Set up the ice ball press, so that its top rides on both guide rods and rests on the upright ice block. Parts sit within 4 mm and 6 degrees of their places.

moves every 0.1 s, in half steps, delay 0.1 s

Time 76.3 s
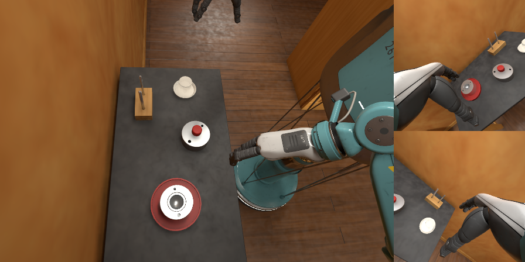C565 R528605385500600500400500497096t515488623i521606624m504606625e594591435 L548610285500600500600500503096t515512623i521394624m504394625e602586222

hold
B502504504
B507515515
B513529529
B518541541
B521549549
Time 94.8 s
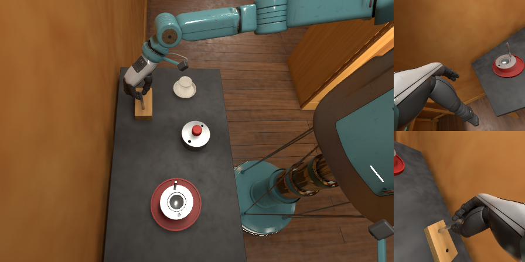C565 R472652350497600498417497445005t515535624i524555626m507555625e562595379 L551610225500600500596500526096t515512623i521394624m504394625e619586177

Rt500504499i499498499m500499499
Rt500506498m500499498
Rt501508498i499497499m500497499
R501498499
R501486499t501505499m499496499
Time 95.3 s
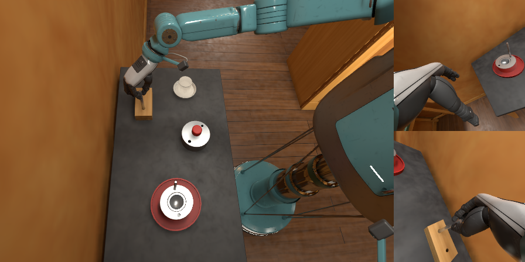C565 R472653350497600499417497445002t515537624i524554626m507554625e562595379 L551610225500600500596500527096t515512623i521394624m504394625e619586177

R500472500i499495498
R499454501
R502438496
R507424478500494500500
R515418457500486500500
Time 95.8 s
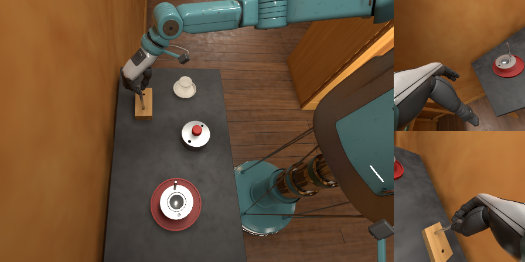C565 R473642349497600499417497445001t515537624i524553626m506552625e562592383 L551610225500600500596500526096t515512623i521394624m504394625e619586177

R522420438499482499500e490478506
R527424425499480499500
R529430418500480500500
R531434414500482500500
R532440410499482499500
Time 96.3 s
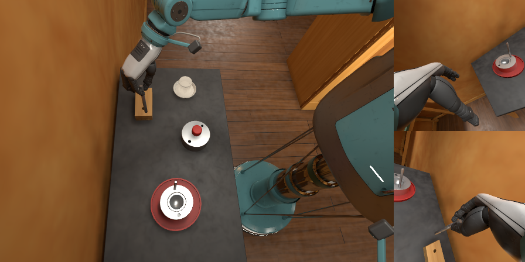C565 R479623333497600498426496433001t515537624i524553625m506552625e560588383 L551610225500600500596500527096t515512623i521394624m504394625e619586177

R532444410499482499500
R534448409500482500500
R534450406500480500500
R534456403499480499500
R536464402499482499500
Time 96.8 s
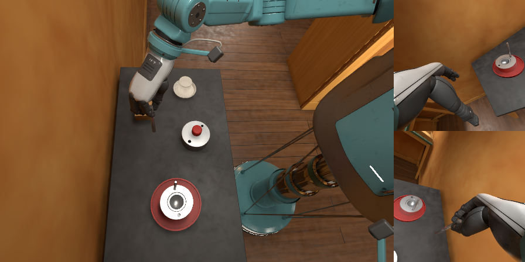C565 R488609309497600498438496422001t515537624i524553625m506552625e554585373 L551610225500600500596500527096t515512623i521394624m504394625e619586177

R537472400500482500500
R536480399500482500500
R537494397500482500500
R537512397500482500500
R534534403500480500500
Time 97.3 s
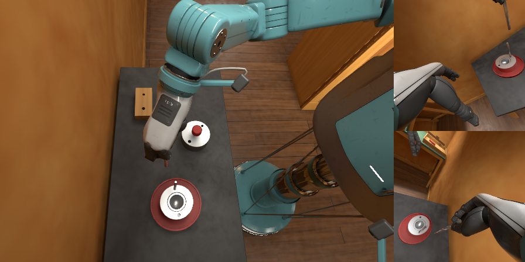C565 R497603283498600497452497412001t515537624i524553625m506552625e550582357 L551610225500600500596500527096t515512623i521394624m504394625e619586177

R531554414500480500500
R525576432497482500500
R520590447497482500500
R513600464500482500500
R508600476500484500500
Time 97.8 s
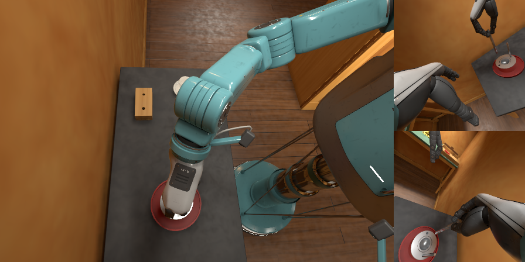C565 R505618262499600497468497405001t515537624i524553625m506552625e553587342 L551610225500600500596500527096t515512623i521394624m504394625e619586177

R503584489499488501500
R503562497
R501532501
hold
hold
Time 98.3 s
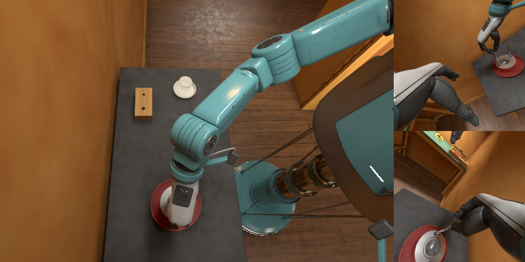C565 R506638259499600497476496403001t515537624i524553625m506552625e557593338 L551610225500600500596500526096t515512623i521394624m504394625e619586177

hold
hold
hold
hold
R500504497
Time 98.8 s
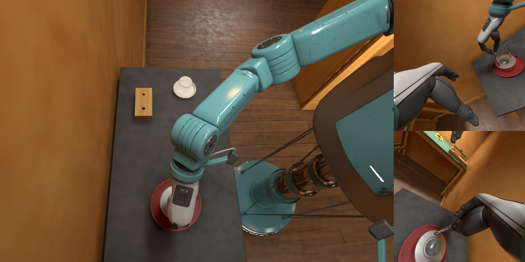C565 R506638259499600496476496403001t515537624i524553625m506552625e557593338 L551610225500600500596500527096t515512623i521394624m504394625e619586177

R499508496
hold
hold
hold
hold
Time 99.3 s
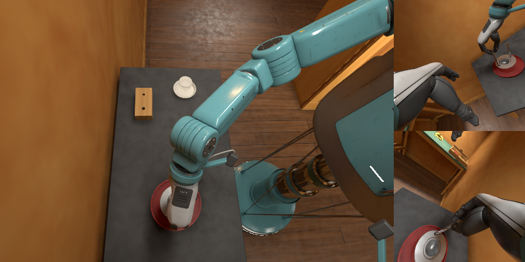C565 R506639258499600496476496403001t515537624i524553625m506552625e557593337 L551610225500600500596500527096t515512623i521394624m504394625e619586177

hold
hold
hold
hold
R499502501
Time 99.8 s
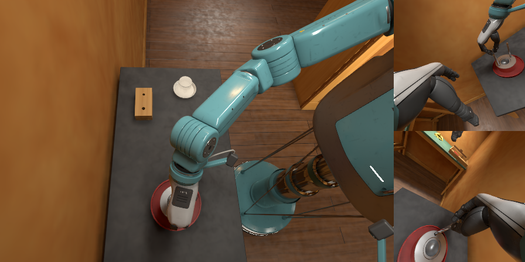C565 R506639258499600496476496403001t515537624i524553625m506552625e557593337 L551610225500600500596500527096t515512623i521394624m504394625e619586177

R499504501
R500506500
hold
R501504501
hold
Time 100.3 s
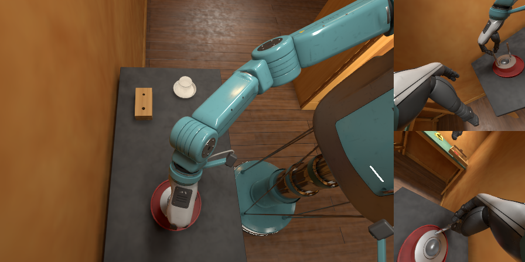C565 R506640259499600496476496403001t515537624i524553625m506552625e557593337 L551610225500600500596500526096t515512623i521394624m504394625e619586177

R500502500
R500502500
hold
R500500500
hold
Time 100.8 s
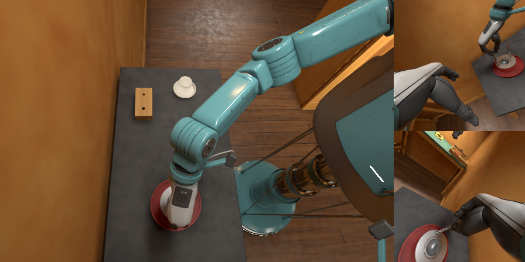C565 R506640259499600496476496403001t515537624i524553625m506552625e558593337 L551610225500600500596500527096t515512623i521394624m504394625e619586177

hold
R500514500
R500528500
R501532499
R501526499
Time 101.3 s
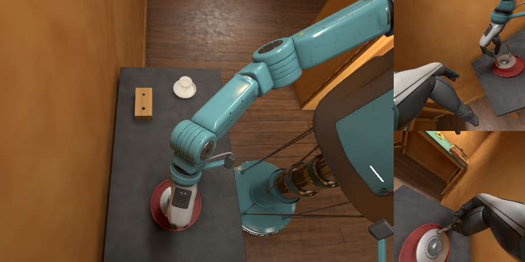C565 R506644259499600496476496403001t515537624i524553625m506552625e558594337 L551610225500600500596500527096t515512623i521394624m504394625e619586177

R500516500
hold
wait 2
R500500500t500503499i499500500m501501500
R500498500t500493500i500510501m501511501
R500494500t500483500i501519500m501523501
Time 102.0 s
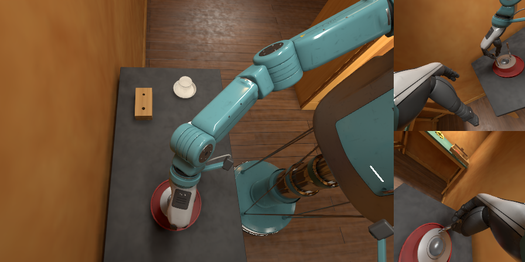C565 R506646259499600496476496403002t515537624i524554626m506553625e559595336 L551610225500600500596500526096t515512623i521394624m504394625e619586177

R499486499t500479500i502521499m500519500
R499474499i500517499m500516499
R500462500e488486511
R501452501
R501448507501502499500
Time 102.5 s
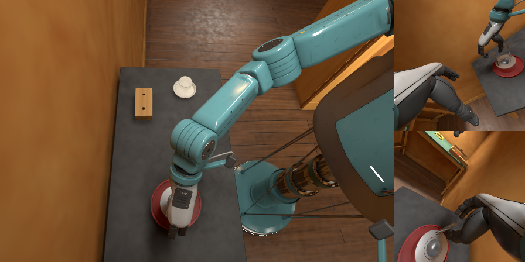C565 R506640258499600497476496403047t515516624i524578625m507577625e558593337 L551610225500600500596500526096t515512623i521394624m504394625e619586177

R501452534501514499500
R500462567500528500500
R504480592500536500500
R505496602501536499500
R505510605501536499500
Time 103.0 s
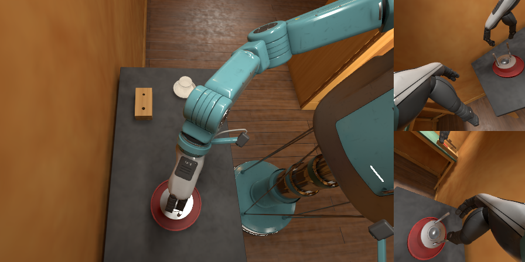C565 R507631273498600497457497410048t515515624i524578625m507578625e557595352 L551610225500600500596500526096t515512623i521394624m504394625e619586177

R504514604501538499500
R504516604501538499500
R504518604501538499500
R504522604501538499500
R505524602501538499500
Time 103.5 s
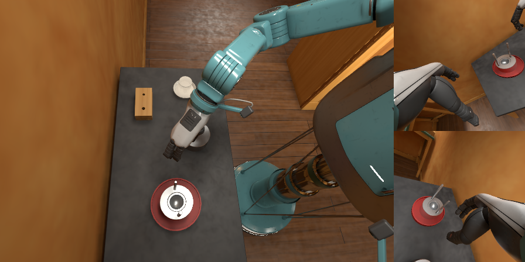C565 R507635301498600499429498430048t515515624i524578625m507578625e565601375 L551610225500600500596500526096t515512623i521394624m504394625e619586177

R505524602501538499500
R505524602501538499500
R502526602500538500500
R502528602500536500500
R504530601500536497500e541486555
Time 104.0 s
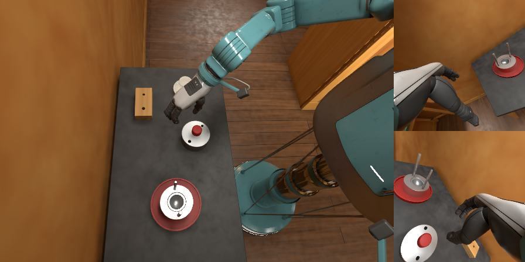C565 R508642331498600499408498461048t515515624i524578625m507578625e579601396 L551610225500600500596500526096t515512623i521394624m504394625e619586177

R504532601500538497500e538484549
R504534601501538499500
R504534601501538499500
R505536599501538499500
R504540598501538499500
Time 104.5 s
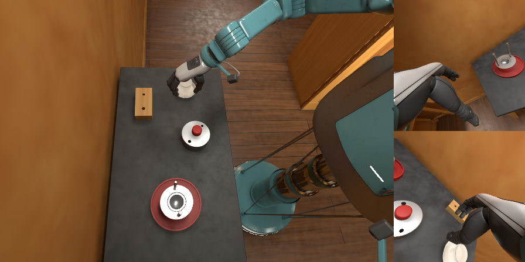C565 R509650355500600500400500492048t515515624i524578625m507578625e588598405 L551610225500600500596500526096t515512623i521394624m504394625e619586177

R503546594501538499500
R503548588500536500500
R503546567500524500500
R503542543503512500500
R500526518
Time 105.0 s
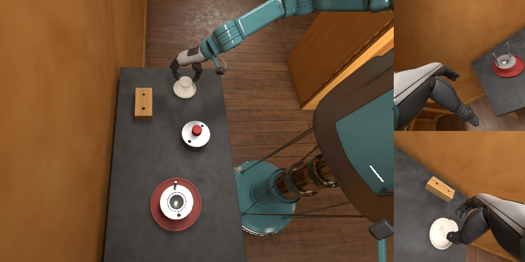C565 R510661377501600500402501520048t515515624i524578625m507578625e595598410 L551610225500600500596500526096t515512623i521394624m504394625e619586177

R501510504500502500500
hold
hold
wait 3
R500508500
R500516500
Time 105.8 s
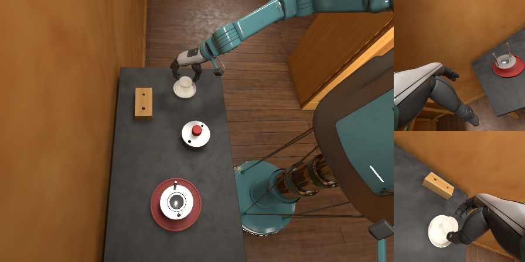C565 R510664378501600500402501521048t515515624i524578625m507578625e596599409 L551610225500600500596500526096t515512623i521394624m504394625e619586177

R500520500
R500516500
R500512500
R500510500
R500508500
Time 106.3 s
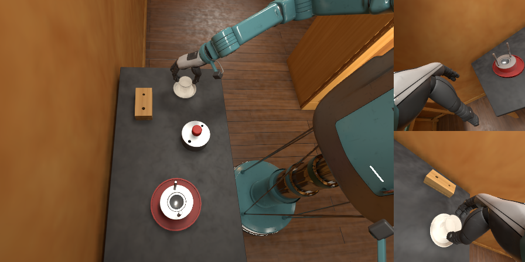C565 R510668378501600500402501521048t515515624i524578625m507578625e596601408 L551610225500600500596500526096t515512623i521394624m504394625e619586177

R500508500
R500514500
R500520500
R500524500
R500522500
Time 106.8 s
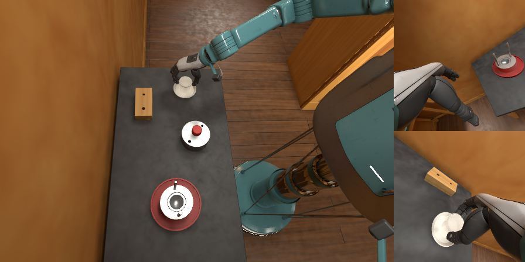C565 R510672378501600500402501521049t515515624i524578625m507578625e596603406 L551610225500600500596500526096t515512623i521394624m504394625e619586177

R500514500
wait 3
Rt500502500
Rt500507500i500498500m499498500
hold
Ri499497500
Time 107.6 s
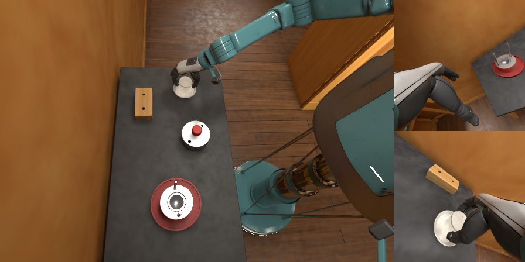C565 R510674378501600500402501521047t515516624i524578625m507578625e596604405 L551610225500600500596500526096t515512623i521394624m504394625e619586177

Ri499496500m500497500
hold
Rt500505499
Rt500510499i500495500m500495499
Rt501516497i499492499m500492498
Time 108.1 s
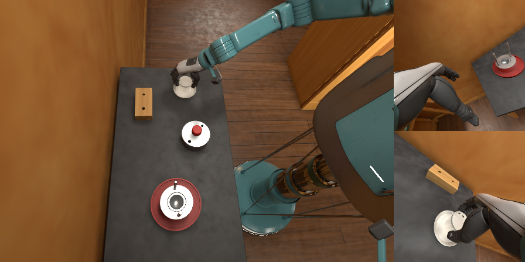C565 R510674378501600500402501521045t515518625i524577626m506578625e596604405 L551610225500600500596500527096t515512623i521394624m504394625e619586177

R500496500t501518497i499491499m500491498
R500490500t501519496i499490498m500490497
R500480500
R500470500
R498456486500498500500m500490498e492480515
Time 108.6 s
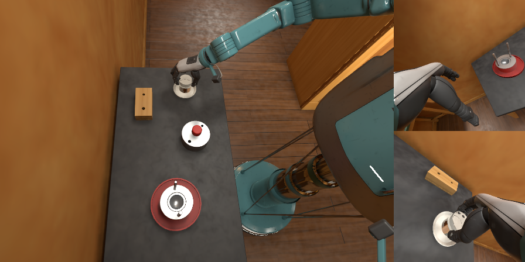C565 R510671378501600500402501521043t515518624i524575625m506577625e596603406 L551610225500600500596500526096t515512623i521394624m504394625e619586177

R497440460500492500500
R497432433500488500500
R495436416500488500500
R493444405500488500500
R492450400500488500500
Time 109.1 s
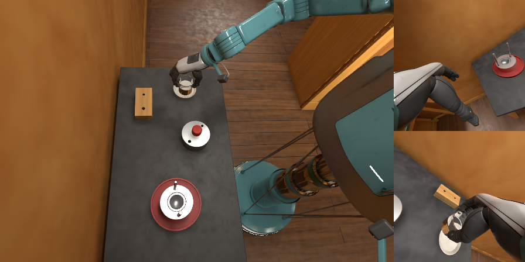C565 R509656363500600500401500514043t515518624i524575625m506577625e592601406 L551610225500600500596500526096t515512623i521394624m504394625e619586177

R493452399500488500500
R495456398500486500500
R495458398500486500500
R493458396500488500500
R493460396500488500500
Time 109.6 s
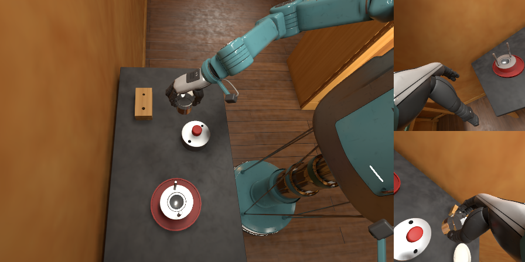C565 R508644336500600500400500502043t515518624i524575625m506577625e582606392 L551610225500600500596500527096t515512623i521394624m504394625e619586177

R492462395500488500500e453502429
R492464395499486499500e453496426
R493466396499486499500e458494422
R495468395499488501500e462494418
R494468393499488501500e464488417
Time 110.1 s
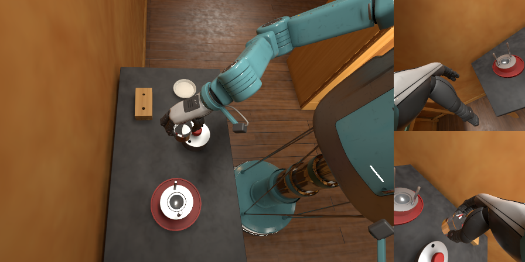C565 R506635309501600500400501490043t515518624i524575625m506577625e570607373 L551610225500600500596500527096t515512623i521394624m504394625e619586177

R494470393500488500500
R494474393500488500500
R494480391499488501500
R492484392499486501500
R494496409499488501500
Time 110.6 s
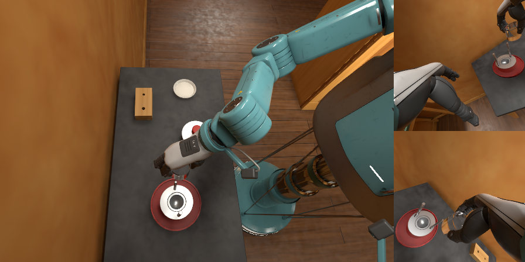C565 R505628280500600500402500479043t515518624i524575625m506577625e562603349 L551610225500600500596500527096t515512623i521394624m504394625e619586177

R495510435
R499516463
R501510486
hold
R500500500
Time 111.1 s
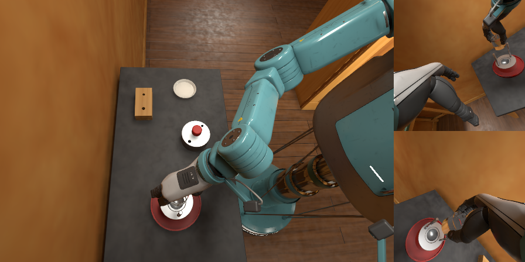C565 R504630268500600500403500476043t515518624i524575625m506577625e562599337 L551610225500600500596500526096t515512623i521394624m504394625e619586177

hold
hold
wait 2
R500526500
R499556499
R500586497
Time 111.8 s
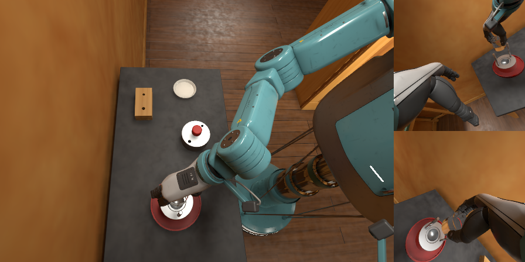C565 R504634268500600500403500476043t515518624i524575625m506577625e562600337 L551610225500600500596500527096t515512623i521394624m504394625e619586177

R500600500
R501598501e519520497
R501582501501500501500e513512494
R500554500
R500534500
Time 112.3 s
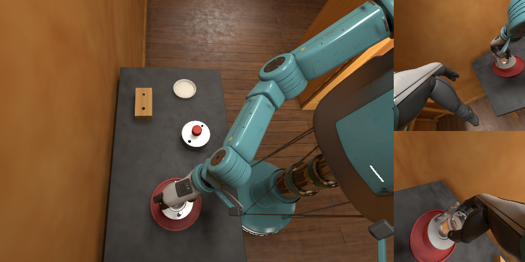C565 R504657268500600501403500476043t515518624i524575625m506577625e567605336 L551610225500600500596500527096t515512623i521394624m504394625e619586177

R500520500
R500516500
R501510499
hold
hold
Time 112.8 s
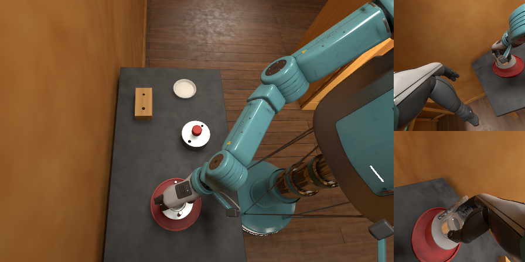C565 R504661267500600500403500475043t515518624i524575625m506577625e569606335 L551610225500600500596500526096t515512623i521394624m504394625e619586177

hold
R499500501t501514497i498493499m501493498
R499498501t500505500i499498500m500497500
R499490501t500499500i500501500m500501500
R500478500t500499500i501501500
R500464500t500499500i501502500m500502500
R500450500t500498500i500502500m500503500
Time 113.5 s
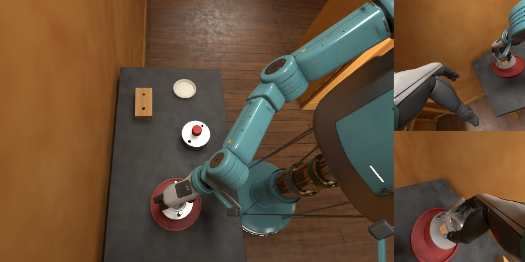C565 R504658268500600500403500476047t515516625i524577625m506578625e568606335 L551610225500600500596500526096t515512623i521394624m504394625e619586177

R499436499t500494500i500506500m500506500
R499426499t500493500i499506500
R500422500
R502424506t500498500e480478510
R509440532i500501500e485492535
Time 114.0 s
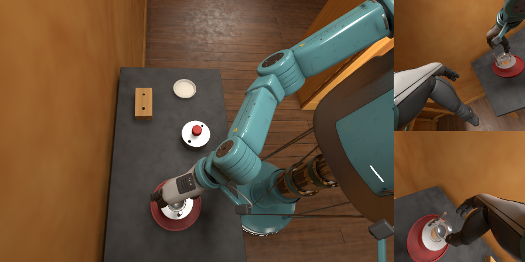C565 R504640268499600500403499476059t515509625i524583625m506584625e565603337 L551610225500600500596500526096t515512623i521394624m504394625e619586177

R516462560
R523490584
R526506595
R527520599
R527526597
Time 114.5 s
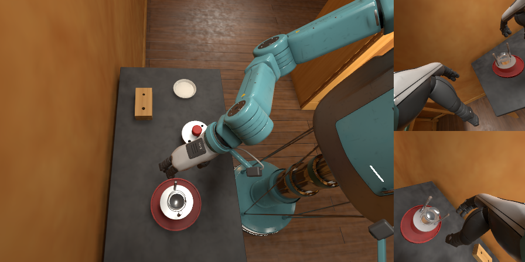C565 R509634286499600500403499476060t515509625i524584625m506584625e565606353 L551610225500600500596500526096t515512623i521394624m504394625e619586177

R526532595
R526534592
R524540591e540502590
R523544589
R523552584
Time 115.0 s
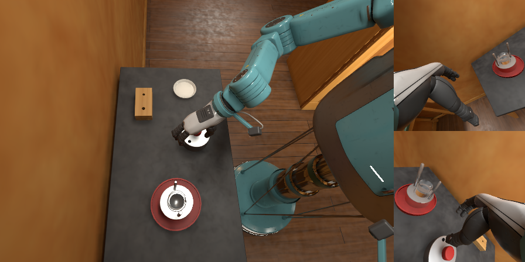C565 R516643311499600500403499476060t515509625i524584625m506584625e575610377 L551611225500600500596500526096t515512623i521394624m504394625e619586177

R521554572
R515552551
R507544529
R502526511
hold
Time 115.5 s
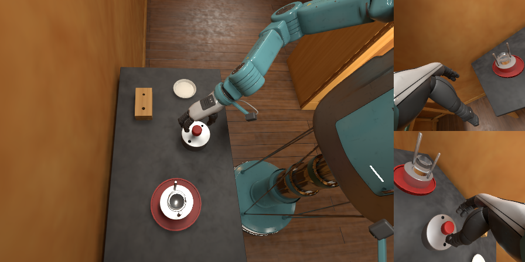C565 R519656325500600500403500476060t515509625i524584625m506584625e585609391 L551610225500600500596500527096t515512623i521394624m504394625e619586177

hold
hold
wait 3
R500518500t501504500i500495500m500495500
R500538500
R500550500t500504500i500495500m500495500
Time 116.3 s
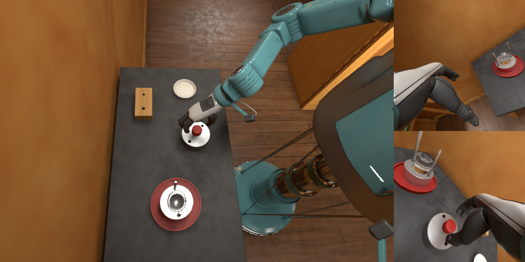C565 R520660325500600500403500476054t515512625i524581625m506581625e586610391 L551610225500600500596500526096t515512623i521394624m504394625e619586177

R500550500t500504500i500495500m500495500
R500540500t500504500i500495500m500495500
R500526500t500504500i500495500m500495500
R500514500t500504500i500495500m500495500
Rt500504500i500495500m500495500
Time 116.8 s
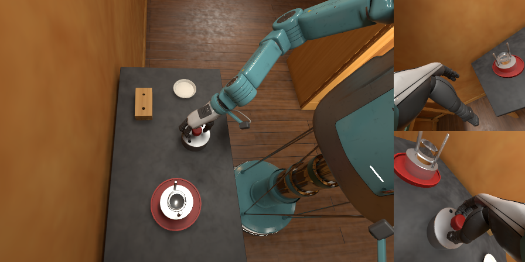C565 R520669325500600500403500476043t515517625i524574625m506574625e588612389 L551610225500600500596500526096t515512623i521394624m504394625e619586177

R500500500t500505500i500495500m500495500
Rt500505500i500495500m500495500
Rt500505500i500495500m500495500
Rt500505500i500495500m500495500
Rt500505500i500495500m500495500
